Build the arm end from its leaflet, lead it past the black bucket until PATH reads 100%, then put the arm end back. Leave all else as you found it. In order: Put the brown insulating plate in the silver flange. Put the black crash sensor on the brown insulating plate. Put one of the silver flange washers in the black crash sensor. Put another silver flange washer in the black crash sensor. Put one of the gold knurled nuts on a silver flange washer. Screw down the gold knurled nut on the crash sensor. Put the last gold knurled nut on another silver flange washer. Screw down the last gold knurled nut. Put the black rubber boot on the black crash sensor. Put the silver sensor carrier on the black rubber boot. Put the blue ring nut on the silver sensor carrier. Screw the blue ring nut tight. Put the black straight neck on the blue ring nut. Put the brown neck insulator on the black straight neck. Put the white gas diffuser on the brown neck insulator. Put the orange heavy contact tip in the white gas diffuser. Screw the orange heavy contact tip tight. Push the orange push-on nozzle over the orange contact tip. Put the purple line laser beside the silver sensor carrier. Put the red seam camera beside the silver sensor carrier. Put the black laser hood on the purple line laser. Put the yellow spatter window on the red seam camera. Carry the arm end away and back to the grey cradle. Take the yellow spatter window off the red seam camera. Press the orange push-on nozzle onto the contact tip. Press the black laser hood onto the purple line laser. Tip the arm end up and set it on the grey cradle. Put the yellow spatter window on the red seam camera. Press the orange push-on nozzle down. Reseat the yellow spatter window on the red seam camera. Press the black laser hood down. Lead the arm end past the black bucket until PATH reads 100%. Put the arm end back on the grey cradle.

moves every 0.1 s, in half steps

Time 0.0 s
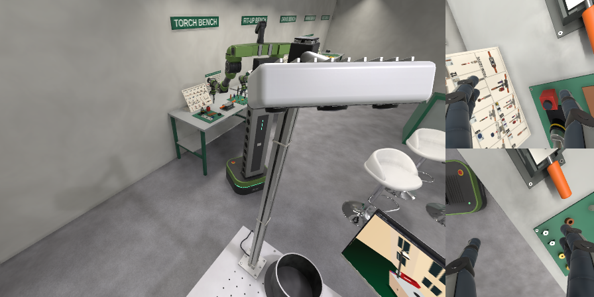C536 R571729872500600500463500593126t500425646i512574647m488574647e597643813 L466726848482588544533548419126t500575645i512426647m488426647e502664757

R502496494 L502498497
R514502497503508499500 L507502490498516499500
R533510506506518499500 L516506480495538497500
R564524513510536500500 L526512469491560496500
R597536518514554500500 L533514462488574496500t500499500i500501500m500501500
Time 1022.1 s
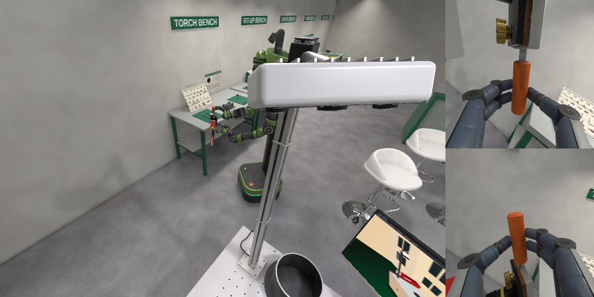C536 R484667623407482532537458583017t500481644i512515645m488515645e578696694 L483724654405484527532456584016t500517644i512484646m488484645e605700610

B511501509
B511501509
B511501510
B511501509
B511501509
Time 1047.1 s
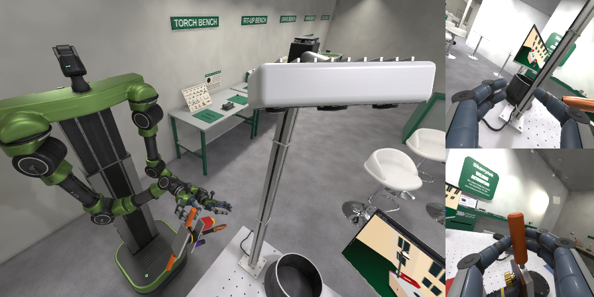C536 R471664363534482408413457477017t500481644i512515646m488515645e358697391 L515728419590491458458456420043t500531645i512471646m488470646e397699473

R456468469499508497500 L586362533495496475500
R454468468499508497500 L577366529495498475500
R454470468498510499500 L565372526496500478500
R454470468498510499500 L556374522496502478500
R454468468500510500500 L552368519499502477500
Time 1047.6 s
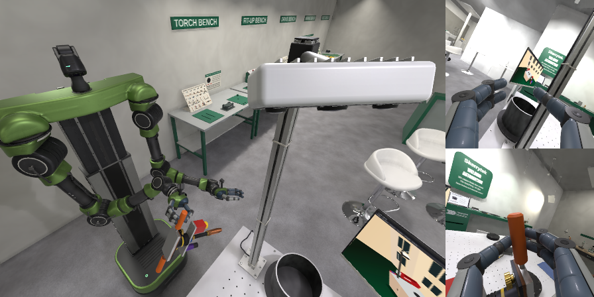C536 R464660357529482406412457482017t500481644i512515646m488515645e355698390 L530703424588477459453461421043t500531645i512471646m488470646e406700471

R456470469500508500500 L552360516500504476500
R456470469501508498500 L549354517501504474500
R457472470499508497500 L545348512503506475500
R461472473499508497500 L540340509504508473500
R466476479 L534338500505512475500
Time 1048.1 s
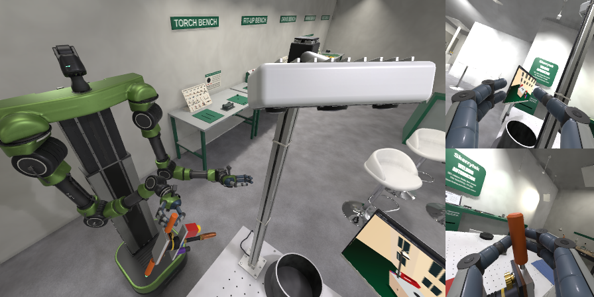C536 R456656351524482405411457486017t500481644i512515646m488515645e352699388 L540676426582464456445469422043t500531645i512471646m488470646e417699471

R476482486 L528340491507514476500
L524346480509516480500
L516352470510516482500
L511352459509518484500
L505350450509520484500
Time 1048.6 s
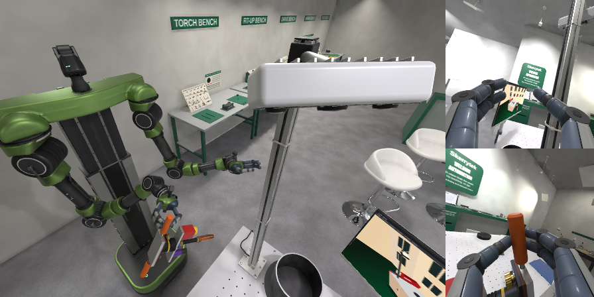C536 R453655350522482404411457487017t500481644i512515646m488515645e350699388 L545647422572456446434482427043t500531645i512471646m488470646e432696470

L500350444510520485500
L491354443510520485500
L485356438512520486500
L475348431512520486500
L470342428514520487500
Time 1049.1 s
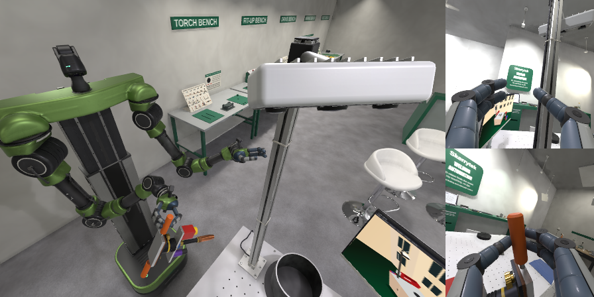C536 R453655350522482404411457487017t500481644i512515645m488515645e350699388 L544620410560454434424493436043t500531645i512471646m488470646e449689467

L463346428514520487500
L457354432512518489500
L451364434512518489500
L445368435511516491500
L441372437511516491500
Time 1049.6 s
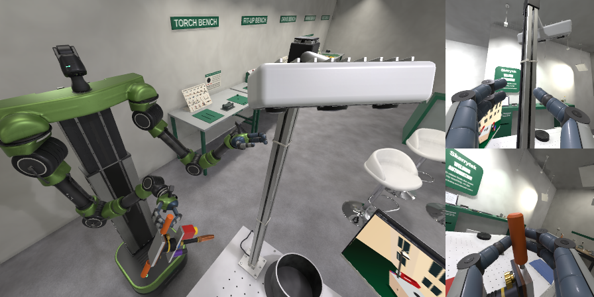C536 R453655350522482404411457487017t500481644i512515645m488515645e350699388 L537593397548456424416504445043t500531645i512471646m488470646e465678460

L436376438510514492500
L432380440510514492500
L425380440509514494500
L417376437509514494500
L419390444508514496500
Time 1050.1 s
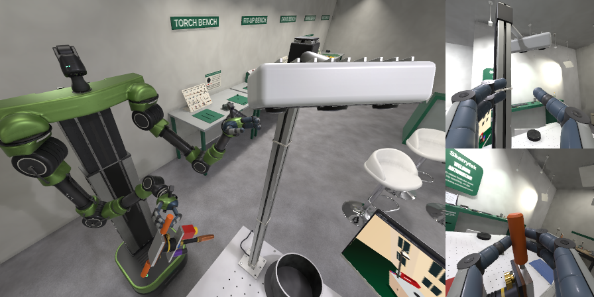C536 R453655350522482404411457488017t500481644i512515645m488515645e350699388 L525570385538460417412511454043t500531645i512471646m488470646e477665451

L440422461
hold
L483482496501502498500
hold
hold
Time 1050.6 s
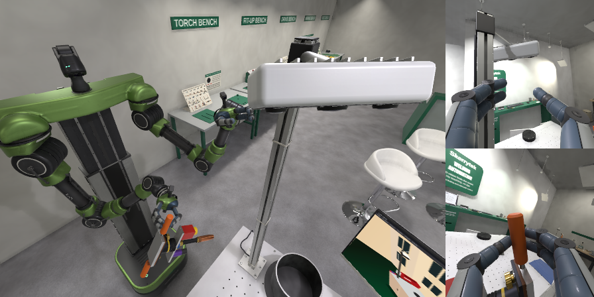C536 R453655350522482404411457487017t500481644i512515645m488515645e350699388 L518561380535461415410513458043t500531645i512471646m488470646e480658446

hold
hold
L493498500
R493492500 L491498499
R491492499 L490498500
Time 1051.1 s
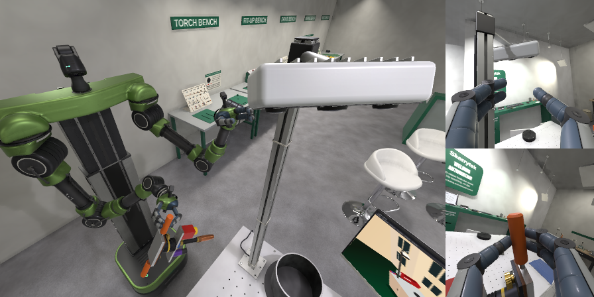C536 R453655350522482404411457487017t500481644i512515645m488515645e350699388 L518561380534461414410513458043t500531645i512471646m488470646e480658446

hold
hold
hold
hold
L466466482503504499500
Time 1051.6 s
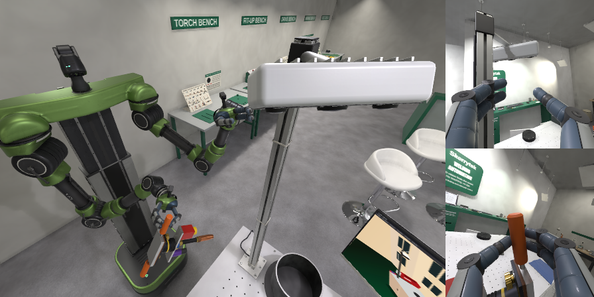C536 R453655350522482404411457487017t500481644i512515645m488515645e350699388 L517561380534461414410513458043t500531645i512471646m488470646e480658446

L439434462506508499500
L409408445509514501500
L395400434510516502500
L385404430511518505500
Rt500528487i500478489 L382408428511518505500
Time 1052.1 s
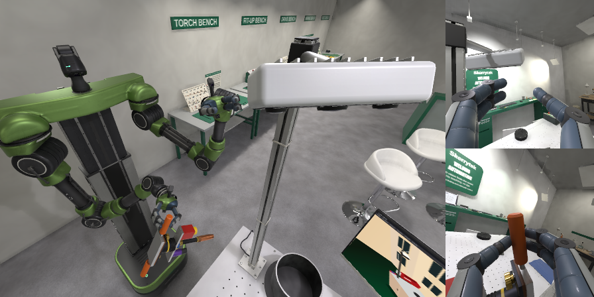C536 R453655349522482404411457488017t500481644i512515645m488515645e350699388 L503547370528466410407514466043t500531645i512471646m488470646e484646436

L378416427512520508500
L374422425512522511500
L376430429512522511500
L376436433512522511500
L370440432514524512500
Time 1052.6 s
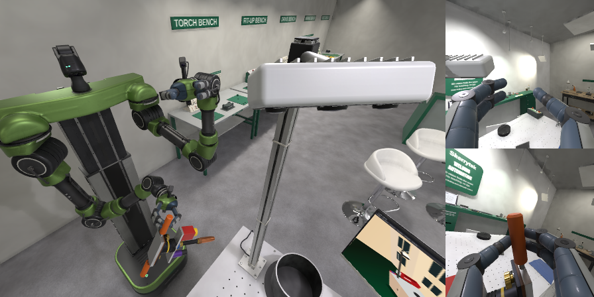C536 R453655349522482404411457487017t500480644i512514645m488515645e350699388 L481533356517475405403510480043t500531645i512471646m488470646e480630418

L361442430513526514500
L357448432514526515500
L359454436514526515500
L361460440517526514500
L361464445517528514500
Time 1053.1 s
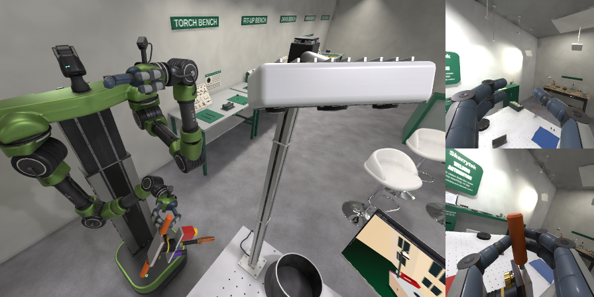C536 R453655349522482404411457487017t500480644i512514645m488515645e350699388 L456524342503485401400502497043t500531645i512471646m488470646e468617401

Rt500529486i500480491 L357470447517528514500
L353474449519528515500
L349480451521530515500
L347482454523530513500
L363488463519526511500
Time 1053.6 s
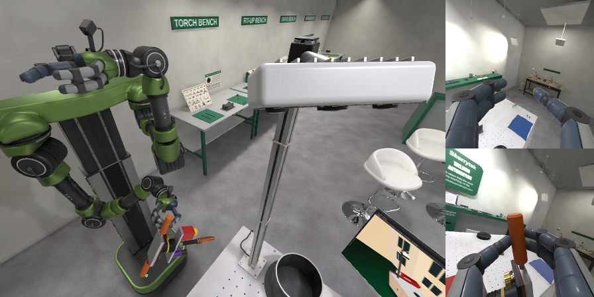C536 R453655349522482404411457487017t500480644i512514645m488515645e350699388 L428520332485498401402491515043t500531645i512471646m488470646e451608388

L385492473516522509500
L417496483513516506500
L444496493508512506500
L465498498
L479498502503504502500
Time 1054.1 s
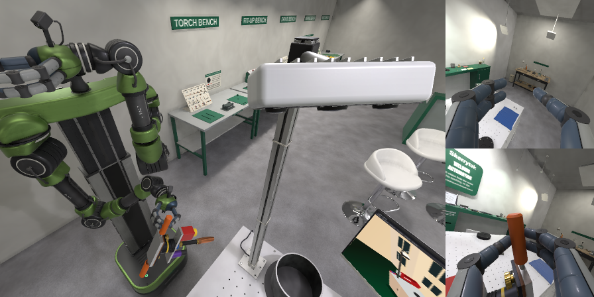C536 R453655349522482404411457487017t500480644i512514645m488515645e350699388 L412519327474505403404485525043t500531645i512471646m488470646e440604383

L486498503
hold
L492498504
hold
hold
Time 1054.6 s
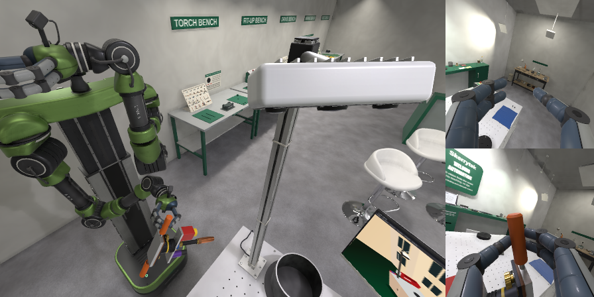C536 R453655349522482404411457487017t500480644i512514645m488515645e350699388 L410519327473506404405484525043t500531645i512471646m488470646e439604383

hold
L497498505
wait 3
R498492503
R501492506 L499498509
hold
hold
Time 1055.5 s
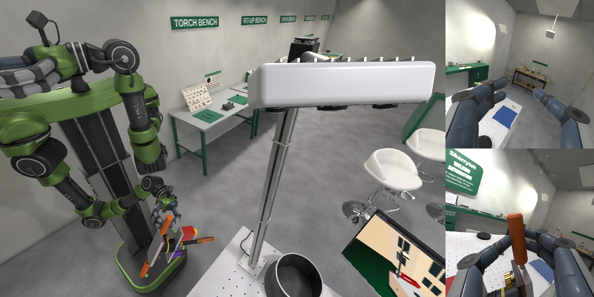C536 R453655349522482404411457487017t500480644i512514645m488515645e350699388 L411519327473506404405484525043t500531645i512471646m488470646e439604383

hold
hold
hold
hold
Rt500530485m500479490
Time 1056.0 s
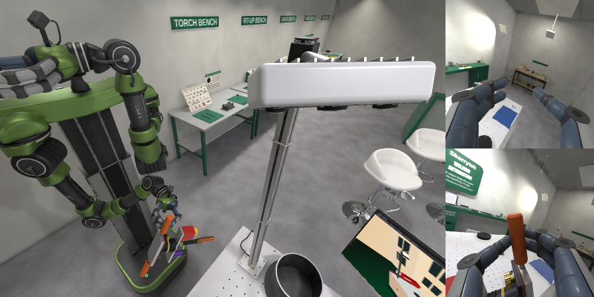C536 R453655350522482404411457487017t500480644i512514645m488515645e350699388 L411519327473506404405484525043t500531645i512471646m488470646e439604383

hold
R498492503
R498494503 L497500505
R498502503e506510502 L497508505e504512501
R498514503e506522502 L495520507e504524501
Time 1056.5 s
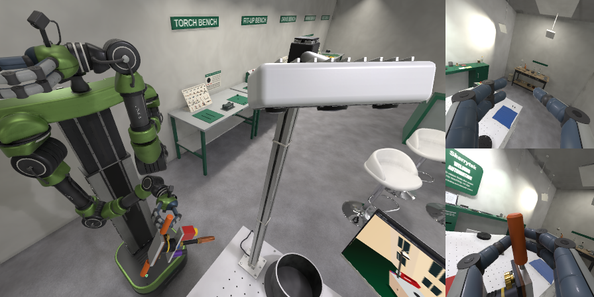C536 R453655350522482404411457487017t500480644i512514645m488515645e350699388 L411519327473506404405484525043t500531645i512471646m488470646e439604383

R498528503e507538500 L497536505e504538501
R498542503e504550501 L497550505e504552501
R498556503e503556499 L497562505e504566501
R498564503e498560499 L497570505e504574501
R498562503e500560500 L497568505e504572501
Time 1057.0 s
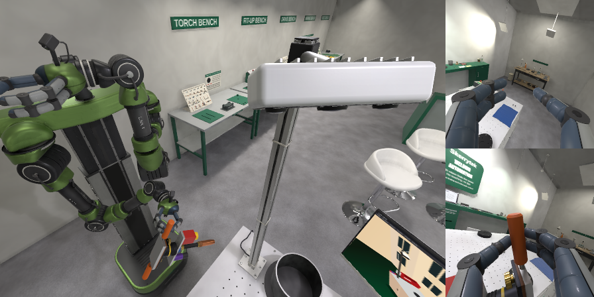C536 R453664350522482404411457487017t500480644i512514645m488515645e350708388 L411529327473506404405484525043t500531645i512471646m488470646e439614383

R496558502e503560499 L497564505e504566501
R496554502e504560501 L497560505e503562502
R496554502e504560501 L495558507e503562502
R498554503e504560501 L497558505e503562502
R499554502e504560501 L497560505e503562502
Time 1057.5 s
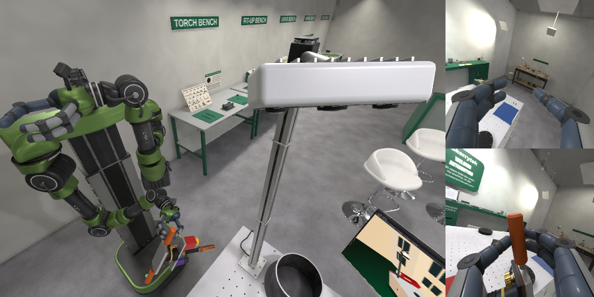C536 R453677350522482404411457487017t500480644i512514645m488515645e349719388 L411541327473506404405484525043t500531645i512471646m488470646e439626383

R499554502e504560501 L497560505e503562502
R499550502e507560500 L497556505e503560502
R498554503e504560501 L497558505e503562502
R498552503e504560501 L497558505e503560502
R498554503e504560501 L497560505e503562502
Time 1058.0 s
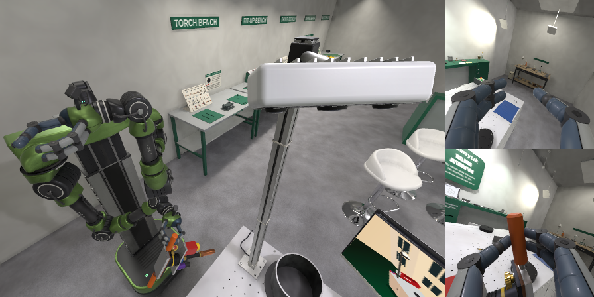C536 R453688350522482404411457487017t500480644i512514645m488515645e349731388 L411553327473506404405484525043t500531645i512471646m488470646e439638383

R499552502e504560501 L497558505e503562502
R499552502e504560501 L497558505e503560502
R499550502e504560501 L497556505e503560502
R496548502e507558500 L497554505e503558502
R496542502e509558501 L497548505e503550502
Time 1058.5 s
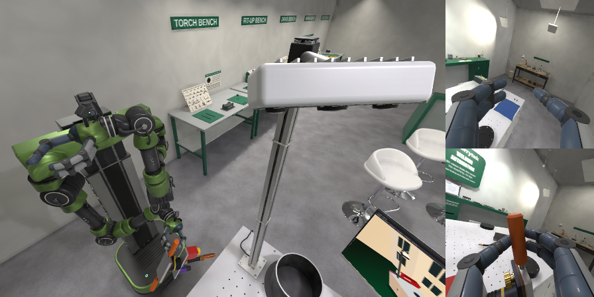C536 R453700350522482404411457487017t500480644i512514645m488515645e350742388 L411564328473506404405484525043t500531645i512471646m488470646e439649383

R496530502e512550501 L495536504e503540502
R498516503
hold
Rt500531484i500479490 L497502505
R499494502
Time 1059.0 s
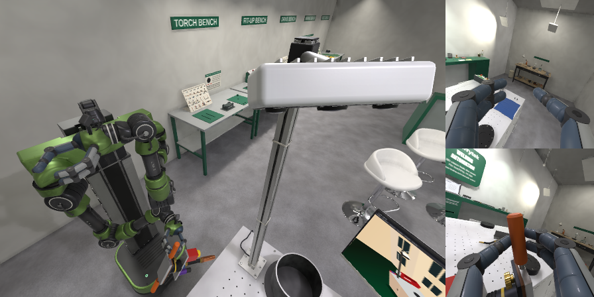C536 R453704350522482404411457487017t500480644i512514645m488515645e350749388 L411569327473506404405484525043t500531645i512471646m488470646e439654383

hold
hold
hold
hold
B502500500
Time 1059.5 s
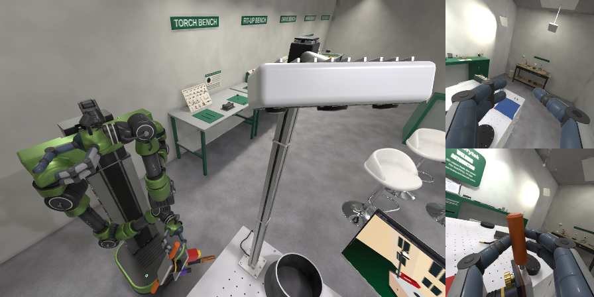C536 R453704350522482404411457487017t500480644i512514645m488515645e350749388 L411569327473506404405484525043t500531645i512471646m488470646e439654383

B509500500
B520500500
B532500500
B542501500
B549501500
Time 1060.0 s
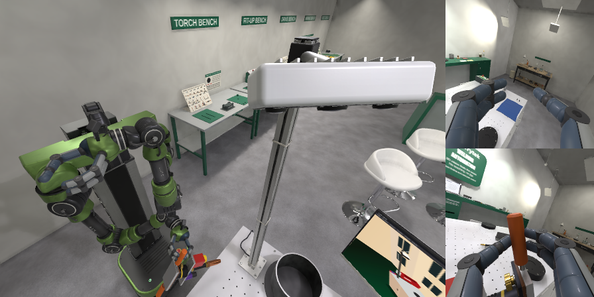C536 R464705341522482404411457487017t500480644i512514645m488515645e360749381 L422569319474506404405484525043t500531645i512471646m488470646e449654376

B554501500
B556500500
B555500500
B552500501
B547501501
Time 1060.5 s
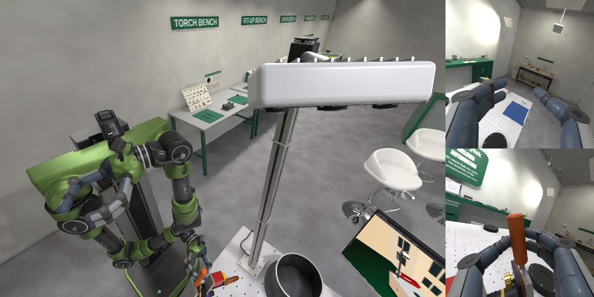C536 R486705324522482404411457487017t500480644i512514645m488515645e381749364 L444569301473506404405484525043t500531645i512471646m488470646e470654359

B539501500
B529500500
B518500500
hold
hold
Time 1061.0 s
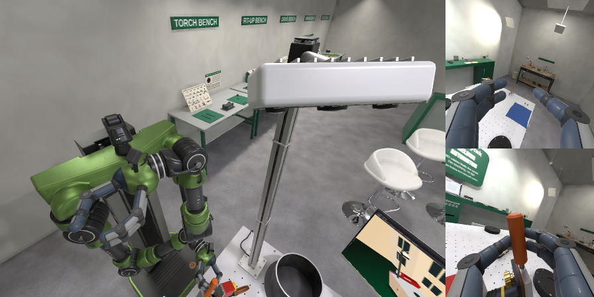C536 R494705317522482404410457487017t500480644i512514645m488515645e391749355 L452569295473506404405484525043t500531645i512471646m488470646e480654350

hold
hold
hold
hold
hold
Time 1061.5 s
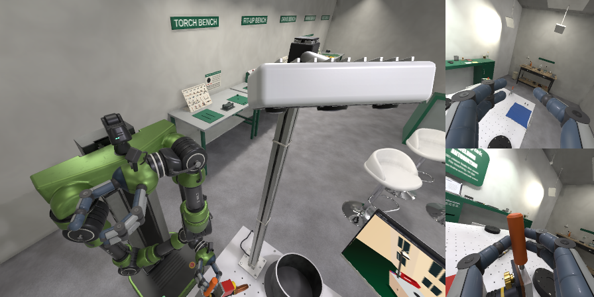C536 R494705317522482404411457487017t500480644i512514645m488515645e391749356 L452569295474506404405484525043t500531645i512471646m488470646e481654351

hold
hold
hold
hold
hold
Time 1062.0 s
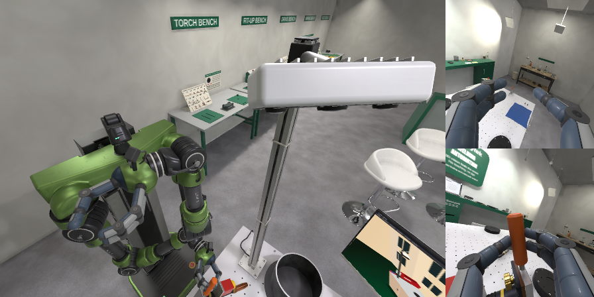C536 R494705317522482404411457487017t500480644i512514645m488515645e391749355 L452569295474506404405484525043t500531645i512471646m488470646e480654351

hold
hold
hold
hold
hold
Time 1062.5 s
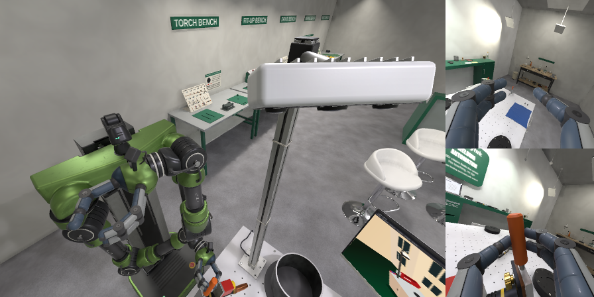C536 R494705317522482404411457487017t500480644i512514645m488515645e391749355 L452569295473506404405484525043t500531645i512471646m488470646e480654351

hold
hold
hold
hold
hold
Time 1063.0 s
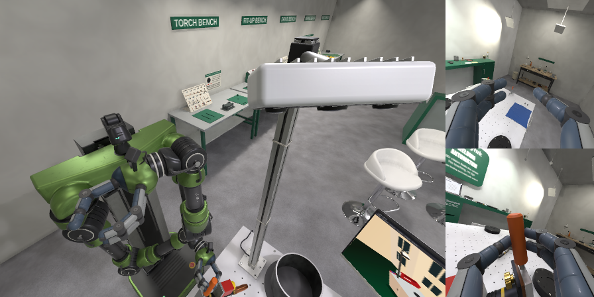C536 R494705317522482404411457487017t500480644i512514645m488515645e391749356 L452569295473506404405484525043t500531645i512471646m488470646e480654351

hold
hold
hold
hold
R511492491
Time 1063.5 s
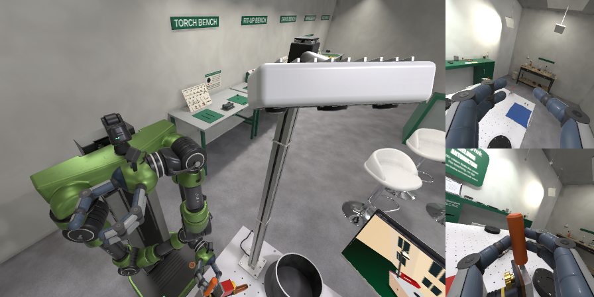C536 R494705317522482404411457487017t500480644i512514645m488515645e391749356 L452569295474506404405484525043t500531645i512471646m488470646e480654351

R524492480
R539492469
R546492461
R553492459
R553490459
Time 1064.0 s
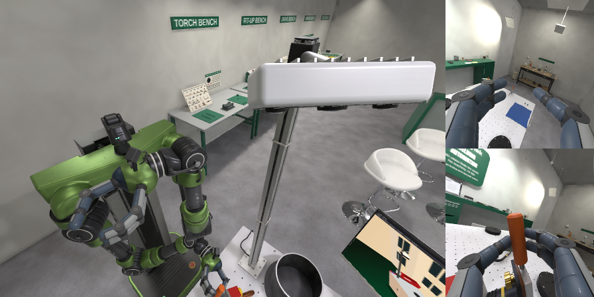C536 R502705311522482404411457488017t500480644i512514645m488515645e397748355 L452569295474506404405484525043t500531645i512471646m488470646e480654351

R551492458
R551490458
R551490458
R553490459
R553492459
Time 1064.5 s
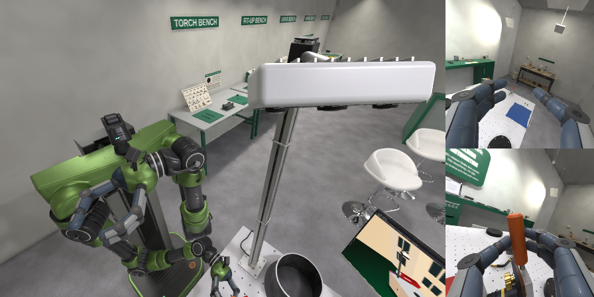C536 R512704302522482404411457488017t500480644i512514645m488515645e406746354 L452569295474506404405484525043t500531645i512471646m488470646e480654351

R552492456
R552490456
R551490458
R553490459
R553490459
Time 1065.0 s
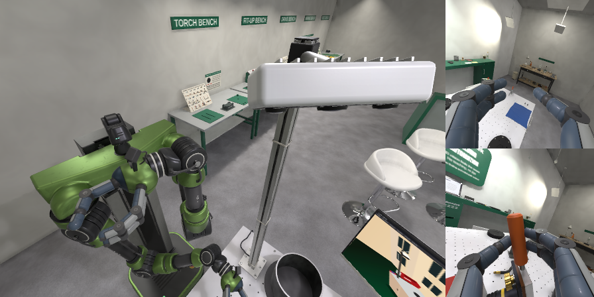C536 R523705294522482404411457488017t500480644i512514645m488515645e415742351 L452569295474506404405484525043t500531645i512471646m488470646e480654351

R553490459
R551490458
R551490458
R551490458
R551490458
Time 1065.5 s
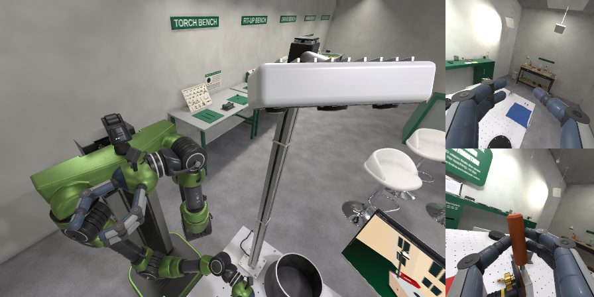C536 R533704285522482404410457488017t500480644i512514645m488515645e424738348 L452569295474506404405484525043t500531645i512471646m488470646e480654351

R551488458
R552490456
R552490456
R551490458
R551488458
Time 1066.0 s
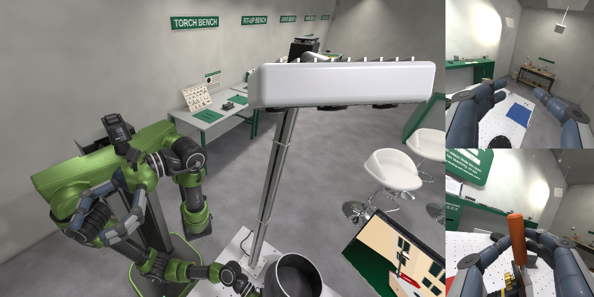C536 R544704277522482404411457488017t500480644i512514645m488515645e433732344 L452569295474506404405484525043t500531645i512471646m488470646e480654351

R551488458
R553488459
R553488459498500499500
R551490458
R551490458
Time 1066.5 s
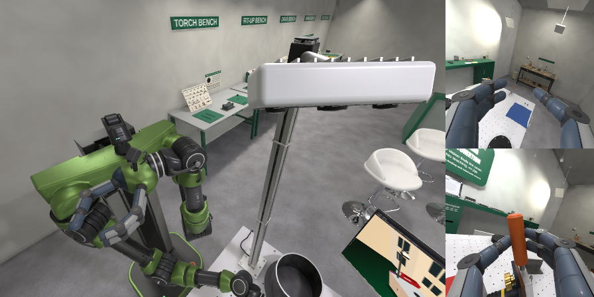C536 R554704268521481404410457488017t500480644i512514645m488515645e442723339 L452569295474506404405484525043t500531645i512471646m488470646e480654351

R551490458500500500500
R551488458
R550486459
R541486465
R532488476
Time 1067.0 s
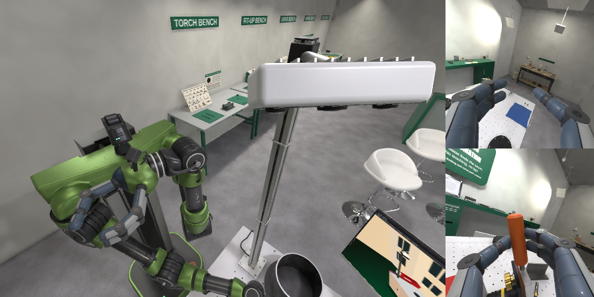C536 R564704260521482404411457489017t500480644i512514645m488515645e451712334 L452569295474506404405484525043t500531645i512471646m488470646e480654351

R520488485
R511488491
hold
R499488497
hold
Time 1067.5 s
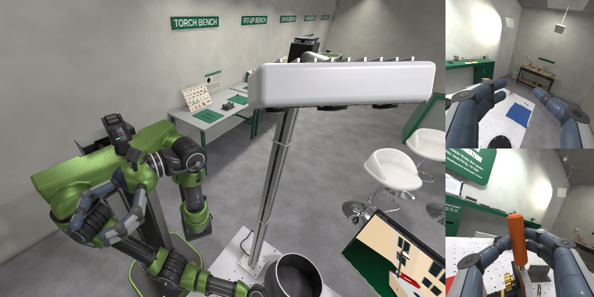C536 R567704258522482404411457488017t500480644i512514645m488515645e454707333 L452569295473506404405484525043t500531645i512471646m488470646e480654351

R497488501
hold
hold
hold
hold
